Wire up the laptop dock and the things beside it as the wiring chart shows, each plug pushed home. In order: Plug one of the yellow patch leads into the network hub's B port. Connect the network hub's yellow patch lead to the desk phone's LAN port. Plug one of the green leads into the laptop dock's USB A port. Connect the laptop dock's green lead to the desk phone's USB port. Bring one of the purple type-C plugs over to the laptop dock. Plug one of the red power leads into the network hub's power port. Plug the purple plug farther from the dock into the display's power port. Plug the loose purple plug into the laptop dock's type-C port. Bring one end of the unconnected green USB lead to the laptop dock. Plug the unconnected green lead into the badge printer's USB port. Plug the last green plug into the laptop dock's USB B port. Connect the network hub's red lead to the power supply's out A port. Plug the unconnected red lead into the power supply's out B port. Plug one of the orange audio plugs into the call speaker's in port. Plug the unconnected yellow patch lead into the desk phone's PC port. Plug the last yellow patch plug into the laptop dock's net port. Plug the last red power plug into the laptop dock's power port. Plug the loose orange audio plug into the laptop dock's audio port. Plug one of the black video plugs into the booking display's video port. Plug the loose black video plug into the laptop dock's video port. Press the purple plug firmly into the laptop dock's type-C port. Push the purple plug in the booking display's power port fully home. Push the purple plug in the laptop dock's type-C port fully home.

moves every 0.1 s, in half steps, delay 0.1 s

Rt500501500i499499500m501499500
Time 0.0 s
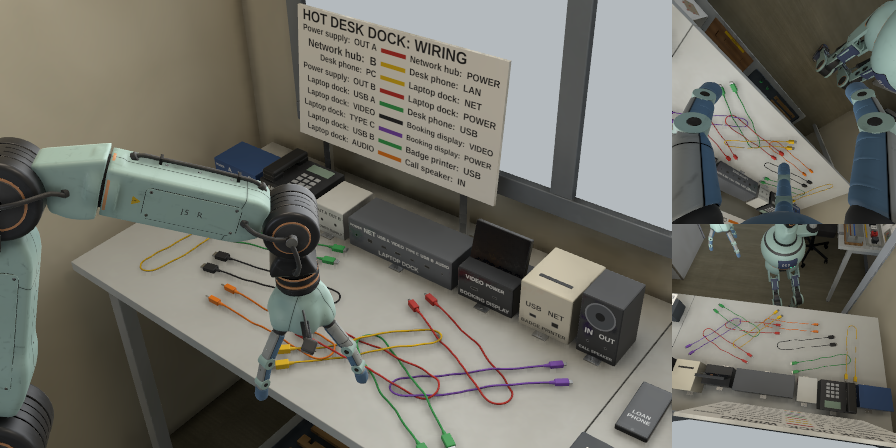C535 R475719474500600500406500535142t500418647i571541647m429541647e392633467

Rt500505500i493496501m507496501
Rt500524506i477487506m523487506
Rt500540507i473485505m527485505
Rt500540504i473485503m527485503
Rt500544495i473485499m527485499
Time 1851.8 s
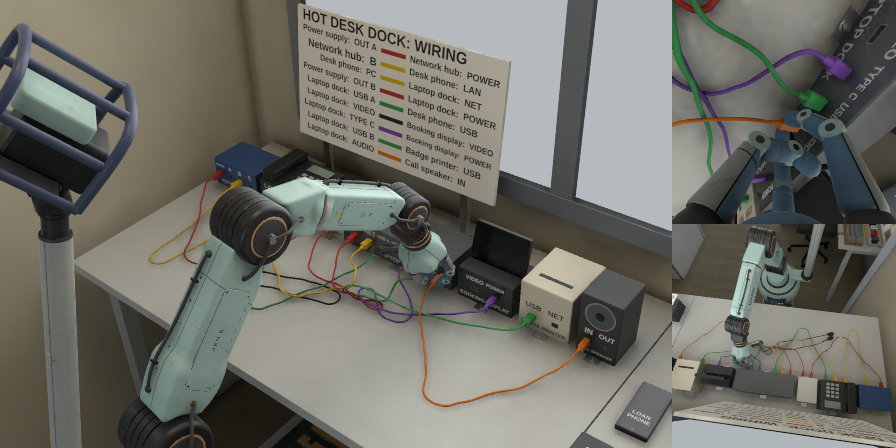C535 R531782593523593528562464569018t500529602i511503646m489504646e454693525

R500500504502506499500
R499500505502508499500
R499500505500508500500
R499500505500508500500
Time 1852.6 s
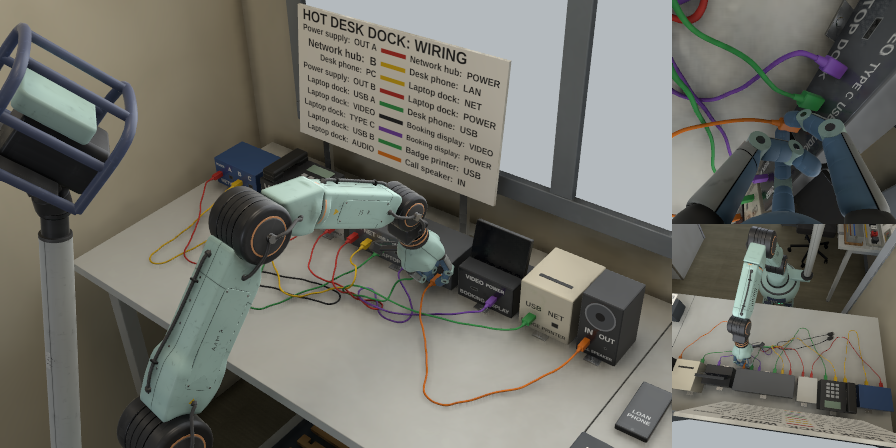C535 R531783594525593526567464565018t500529602i511503646m489504646e453693525

R504500500500490500500
R504500500500490500500
R504500500502492499500
R503500501502498499500
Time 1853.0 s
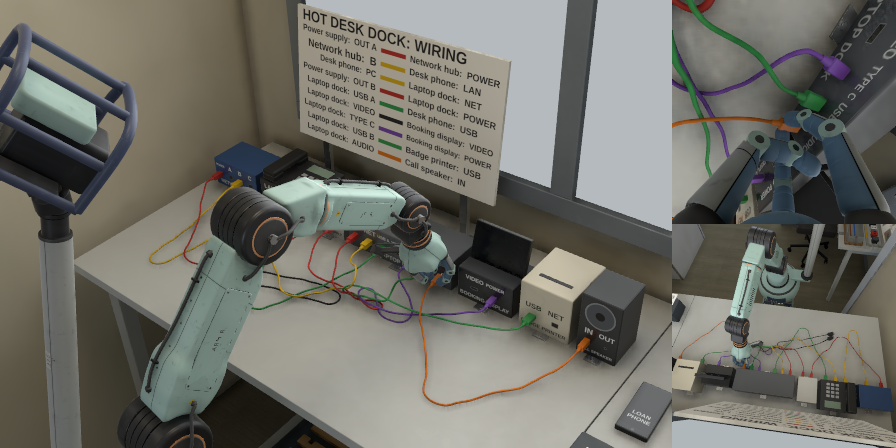C535 R531782594523593528562464569018t500529602i511503646m489504646e454693525

R500500504500506500500
R500500504500508500500
R500500504500508500500
R499500505500510500500
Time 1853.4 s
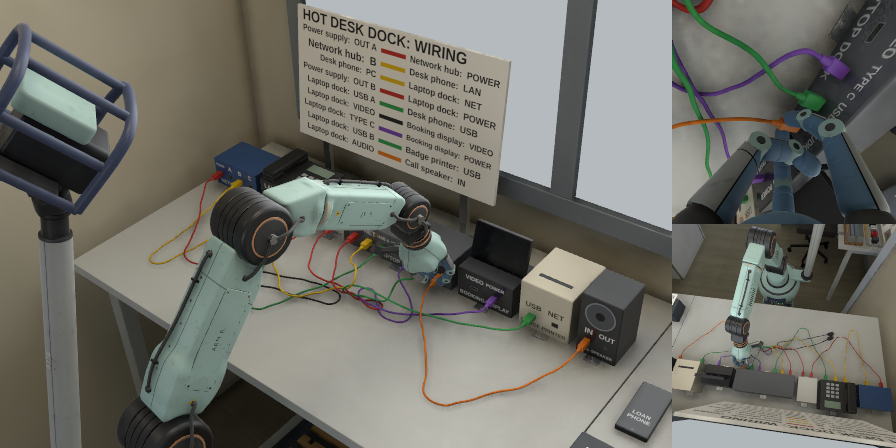C535 R531782594524593528564463568018t500529602i511503646m489504646e454693525

R499500505500508500500
R502500503500500500500
R503500501500494500500
R504500500500492500500
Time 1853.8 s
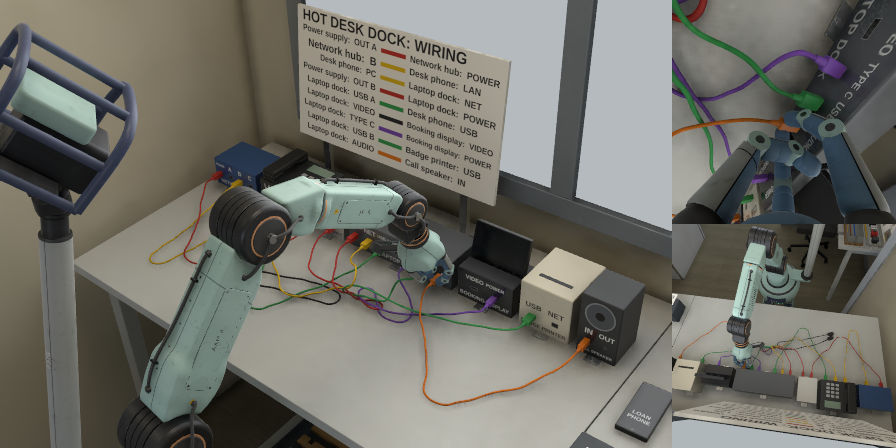C535 R531782594525593526567464565018t500529602i511503646m489504646e454693525

R504500500500494500500
hold
hold
hold
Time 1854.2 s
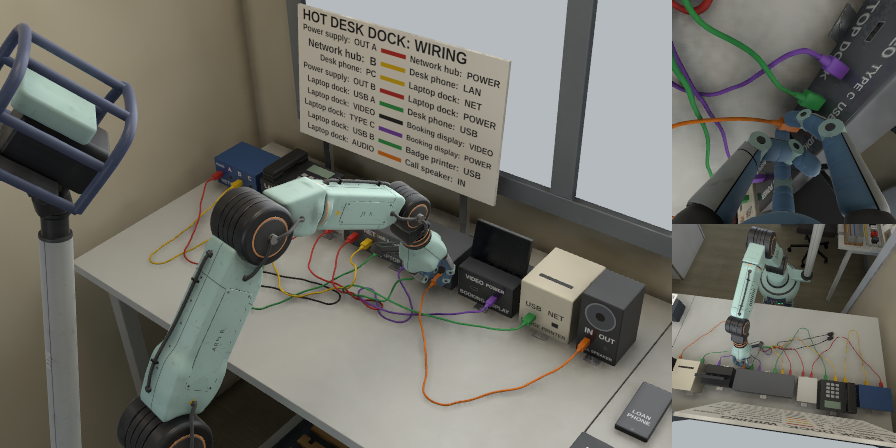C535 R531782594524593527564464568018t500529602i511503646m489504646e454693525

hold
hold
R501500502
R500500500
R499500498
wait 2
Ri507504500m493504500
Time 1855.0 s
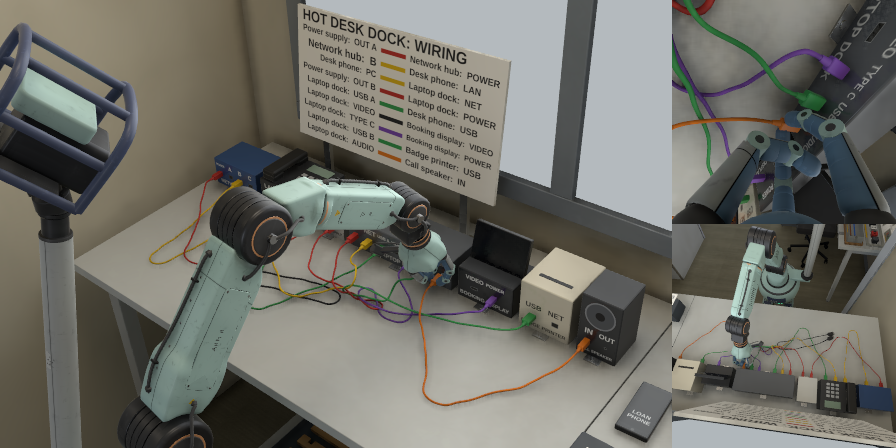C535 R531782593524593527564464568018t500529602i511503646m489505646e454693525

Ri511507499m489506499
Ri511506498m489506498
Ri508505500m492505500
Ri500501501m500501501
